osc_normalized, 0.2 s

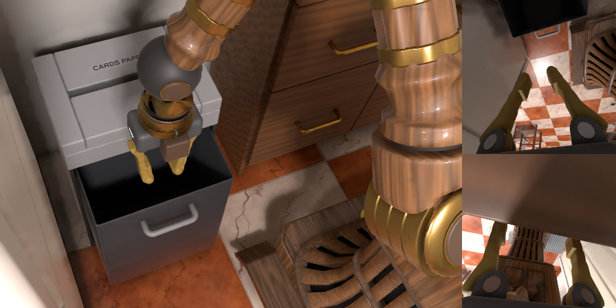R 430 12 794, 0 0 -100, 0 -100 0, 100. L 285 424 650, -4 5 -100, 0 -100 -5, 28. Camera -54 561 1340, 40 -30 -86, -41 -90 12

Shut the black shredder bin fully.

[0.002, 0.000, 0.002, 0.000, 0.000, 0.000, -1.00, -0.056, -0.038, -0.282, 0.018, 0.010, -0.001, 0.78]
